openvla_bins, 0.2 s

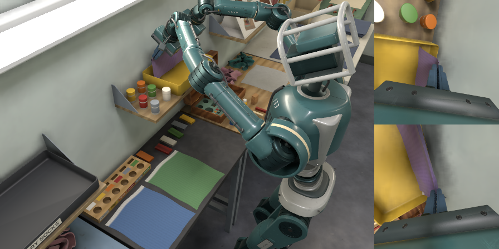R -27 -382 1518, -48 42 77, -69 -72 -4, 3. L -125 -279 1399, -49 44 75, -70 -72 -3, 2. Base. Camera 1958, 0 -76 -65

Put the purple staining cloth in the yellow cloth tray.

135 136 129 123 132 123 13 136 136 128 124 133 123 0 128 128 128
